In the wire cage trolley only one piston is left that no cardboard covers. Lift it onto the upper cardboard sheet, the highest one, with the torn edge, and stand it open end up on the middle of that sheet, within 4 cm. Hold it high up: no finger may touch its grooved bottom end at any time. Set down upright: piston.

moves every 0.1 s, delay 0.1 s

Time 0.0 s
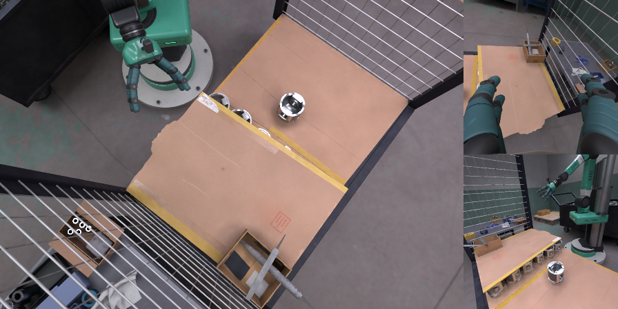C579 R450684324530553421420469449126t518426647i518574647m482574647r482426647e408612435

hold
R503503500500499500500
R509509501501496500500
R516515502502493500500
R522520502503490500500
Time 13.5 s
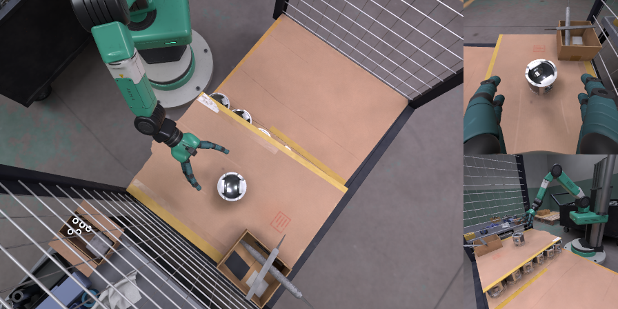C579 R479738284561564454440499420126t518426647i518574647m482574647r482426647e429638358

hold
hold
hold
hold
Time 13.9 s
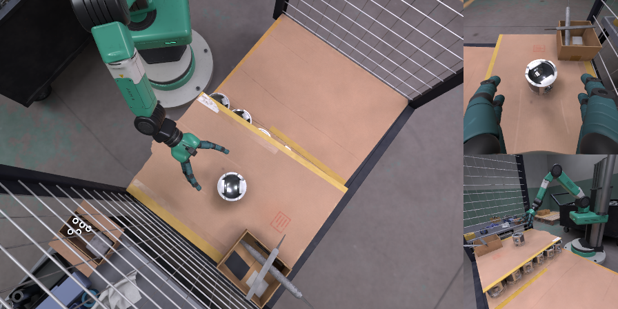C579 R479738284561564454440499420126t518426647i518574647m482574647r482426647e429638358

hold
hold
hold
hold
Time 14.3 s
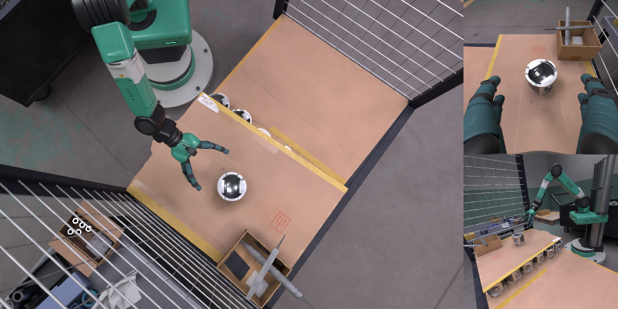C579 R479738284561564454440499420126t518426647i518574647m482574647r482426647e429638358

done
